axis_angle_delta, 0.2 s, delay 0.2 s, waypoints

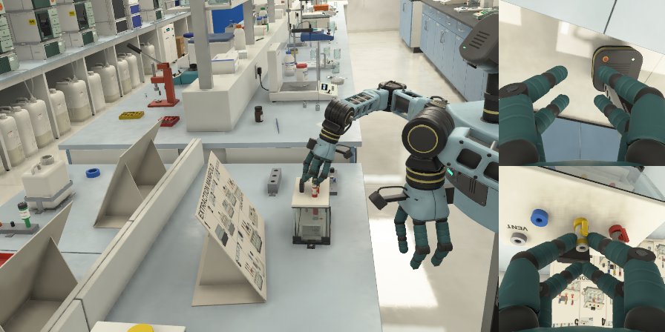R 428 -309 175, 42 3 -91, 0 100 3, 6, tips 18 -11 129, 19 12 130, -19 5 128, -19 -5 128. L 382 333 317, 0 0 -100, 0 -100 0, 30, tips 19 23 131, 19 -23 131, -19 -23 131, -19 23 131. Base. Camera 720 1002 798, -7 -92 -39, -99 11 -7

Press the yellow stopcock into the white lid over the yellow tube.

right position: 0.0 0.0 -0.1; rotation: -0.23 -0.39 0.89 0.8; gripper: 1.5; thumb: 0.0 -0.4 0.0; index: 0.0 0.4 0.0; middle: 0.0 0.4 0.0; ring: 0.0 -0.4 0.0
left position: -0.1 0.0 0.1; rotation: 0.38 -0.93 -0.03 0.1; gripper: 3.0; thumb: 0.0 0.0 0.0; index: 0.0 0.0 0.0; middle: 0.0 0.0 0.0; ring: 0.0 0.0 0.0
base: 0.0 0.0 0.0
